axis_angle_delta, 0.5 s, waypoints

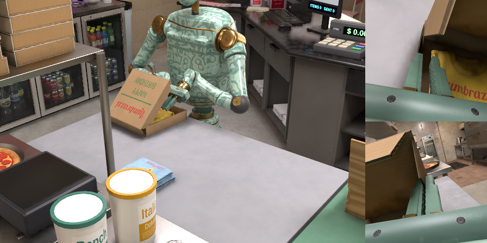R 409 -115 1017, 98 -6 19, -5 -100 -7, 2. L 405 126 953, 88 3 -47, 5 -100 3, 12. Base. Camera 1730 1556 1810, -64 -64 -43, -70 71 -1

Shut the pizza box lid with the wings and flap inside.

right position: 0.0 0.0 0.0; rotation: 0.06 -0.98 -0.19 0.4; gripper: 0.0
left position: 0.5 0.0 -1.3; rotation: -0.10 0.99 0.01 3.9
